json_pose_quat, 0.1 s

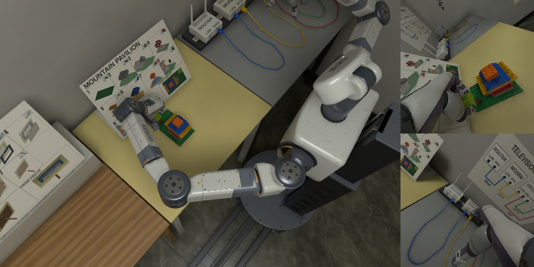R 402 -400 255, 0 0 -100, 100 0 0, 96, tips 15 -12 123, 21 106 124, 4 106 125, -13 107 122, -28 104 102. L 598 214 94, 0 0 -100, 4 100 0, 16, tips 15 -23 124, 15 -64 125, 7 -45 63, -10 -43 56, -22 -42 51. Base. Camera 148 585 1252, 21 -32 -92, -83 -56 0
{"right": {"position": [0.402, -0.400, 0.255], "rotation": [0.000, -0.707, -0.707, 0.001], "gripper": 0.096, "thumb": [0.015, -0.012, 0.123], "index": [0.021, 0.106, 0.124], "middle": [0.004, 0.106, 0.125], "ring": [-0.013, 0.107, 0.122], "little": [-0.028, 0.104, 0.102]}, "left": {"position": [0.598, 0.214, 0.094], "rotation": [0.001, -0.020, -1.000, -0.002], "gripper": 0.016, "thumb": [0.015, -0.023, 0.124], "index": [0.015, -0.064, 0.125], "middle": [0.007, -0.045, 0.063], "ring": [-0.010, -0.043, 0.056], "little": [-0.022, -0.042, 0.051]}, "base": [0.000, 0.000, 0.000]}

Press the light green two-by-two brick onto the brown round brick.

{"right": {"rotation": [0.000, -0.707, -0.707, 0.000]}, "left": {"position": [0.603, 0.212, 0.067], "rotation": [0.000, -0.039, -0.999, -0.003], "gripper": 0.001, "thumb": [0.016, -0.041, 0.120], "index": [0.018, -0.047, 0.119], "middle": [0.007, -0.045, 0.062], "little": [-0.021, -0.041, 0.051]}}
